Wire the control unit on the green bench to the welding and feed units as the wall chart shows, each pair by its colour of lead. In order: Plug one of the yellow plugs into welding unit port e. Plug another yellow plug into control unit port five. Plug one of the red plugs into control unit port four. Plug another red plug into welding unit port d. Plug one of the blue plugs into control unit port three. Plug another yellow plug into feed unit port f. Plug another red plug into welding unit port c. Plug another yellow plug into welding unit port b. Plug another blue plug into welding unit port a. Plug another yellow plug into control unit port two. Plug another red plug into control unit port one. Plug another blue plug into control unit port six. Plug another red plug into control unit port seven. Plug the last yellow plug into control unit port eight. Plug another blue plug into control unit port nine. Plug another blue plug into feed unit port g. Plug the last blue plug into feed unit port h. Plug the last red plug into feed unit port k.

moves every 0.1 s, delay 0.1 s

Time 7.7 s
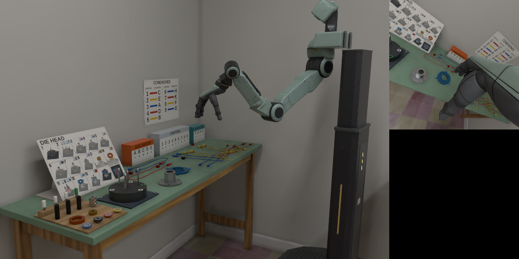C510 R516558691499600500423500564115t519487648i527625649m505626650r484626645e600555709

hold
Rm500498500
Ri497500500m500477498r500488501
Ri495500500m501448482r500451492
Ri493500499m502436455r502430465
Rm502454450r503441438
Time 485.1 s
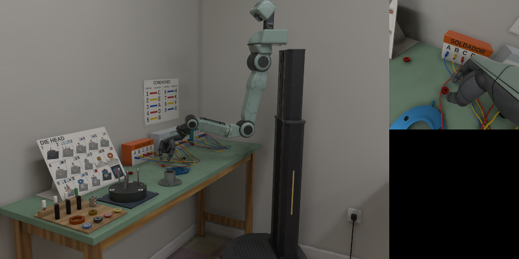C510 R455630759481594472417500556019t519530649i520583650m508552590r487548580e576590783

R497513496
R498512497
R498511498
R499508499
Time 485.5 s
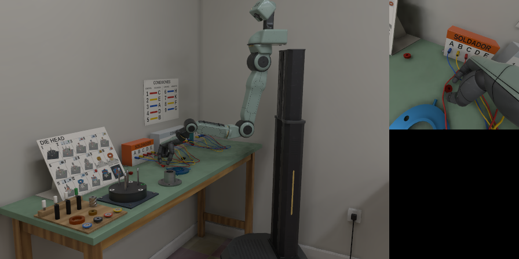C510 R454636757481594472417500556019t519530649i520583650m508552590r487548580e575590783

R499506499
R498504498
R498503497
R498501496
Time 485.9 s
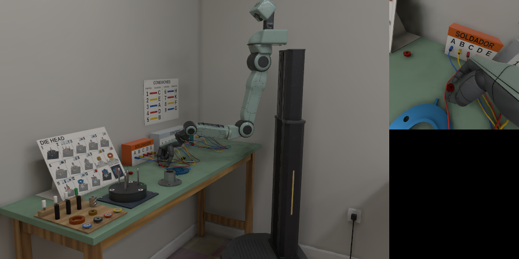C510 R453638756481594472417500556019t519530649i520583650m508552590r487548580e574590782

R498500497
R499500498
hold
R500500500
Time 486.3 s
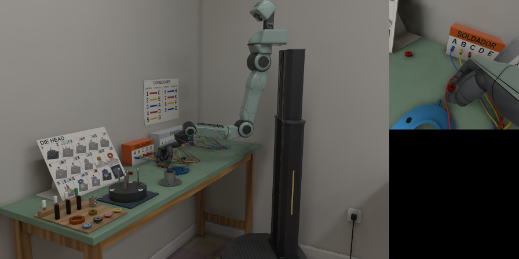C510 R453638755481594472417500556019t519530649i520583650m508552590r487548580e573590782

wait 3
R499501499
R499501498t500503500i500498500
Rt500506500i500495500
Rt500506500i500494500
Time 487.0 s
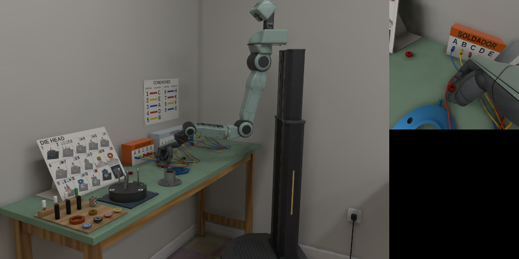C510 R452638755481594472417500556016t520532649i520581650m508552589r487548580e573589782

Rt500506500i500494500
Rt500505500i501494500
Rt499501500i500498500
Rt500506498i501494498m500500499r500500499
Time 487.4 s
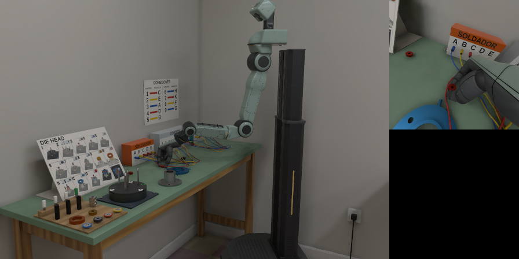C510 R452638755481594471417500556010t520535650i521576651m508552589r487548580e573589782

Rt500511497i501490497m500500496r500500496
hold
Rm500500496r500500496
Rm500500496r500500497
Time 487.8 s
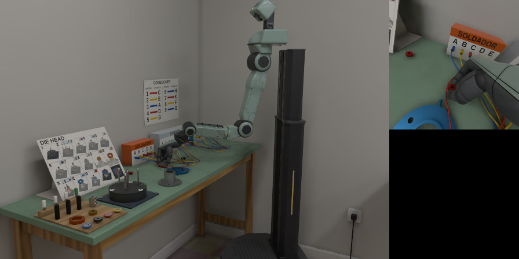C510 R452638755481594471417500556009t520536649i521575650m508553585r487549576e573589782

Rt500509498i501492498m500500496r500500497
Rm500500496r500500497
Rt500510498i501491498m500500496r500501497
R501500502m500500496r500501497
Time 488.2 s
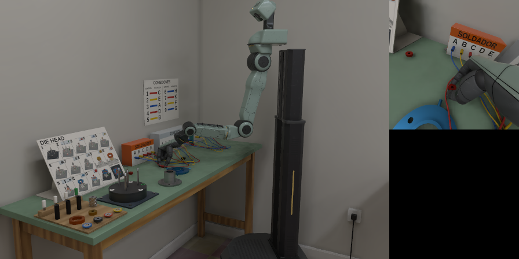C510 R452638755481594471417500556009t520536649i521575650m508553580r487549572e573589782

R503500504m500500497r500501497
R504499506t500507498i501493498m500501498r500501498
R505497507t500505499i501495499m500501501r500501500
R504493506m500500503r500500502
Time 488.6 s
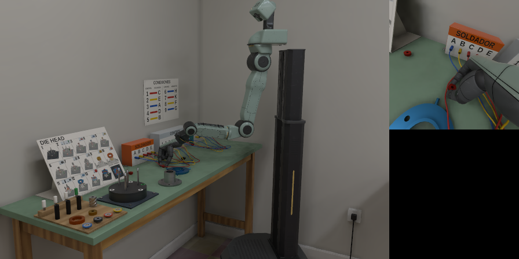C510 R454638757481594472417500556009t520536649i521575650m508554578r487550569e575590783

R503489505r500500503
R500485501m500499503
R497483497
R491484491
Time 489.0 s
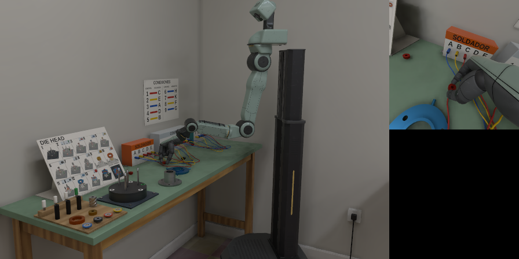C510 R454632758481594472417500556009t520536649i521576651m508552581r487550572e575590783

R485487488
R482491490
R481497495
R484503497
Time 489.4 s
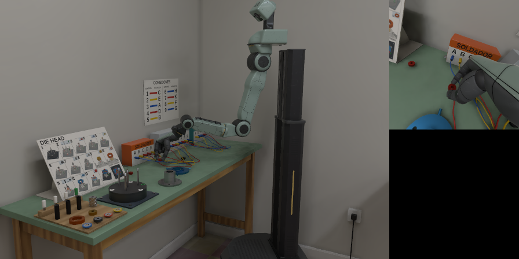C510 R447628754481594472417500556009t520536649i521576651m508552582r487550572e567588780

R488506498
hold
R499501500
hold
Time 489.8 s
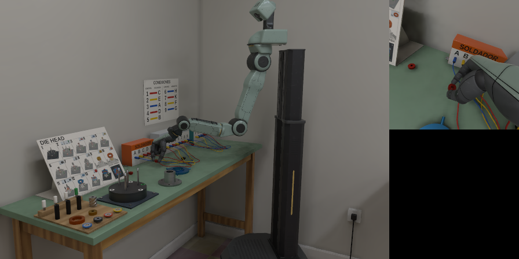C510 R444630753481594472417500556009t520536649i521576651m508552582r487550572e564587779

hold
hold
R500504501
R501509502
R501512502
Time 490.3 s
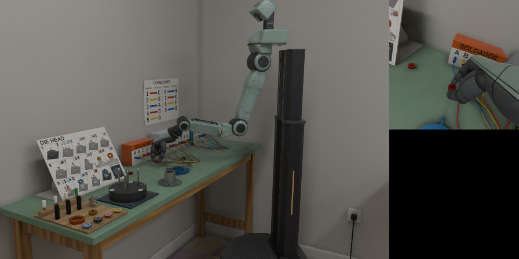C510 R444631754481594472417500556009t520536649i521576651m508552582r487550572e565587780

R501513502
R502512502
R501511502
R501508502
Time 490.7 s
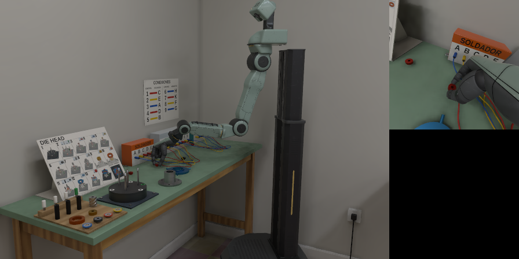C510 R444637754481594472417500556009t520536649i521576651m508552582r487550572e565587780

R500504501
R500503500
R500502500
hold
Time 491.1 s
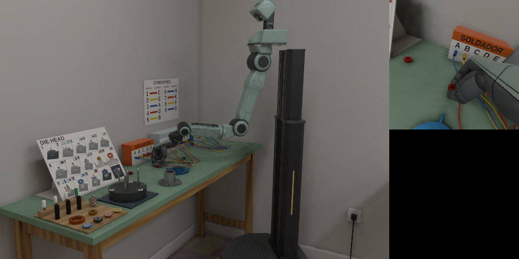C510 R444638755481594471417500556009t520536649i521576651m508552582r487550572e566587780

Rm500500501r500499501
Rt499502499i500498499m500500502r500499503
Rt499496499i499504499m500499504r500499505
Rt499492499i499508499m500498505r500499506
Rt499491500i499508500m500499504r500499505
Rt499492500m500500503
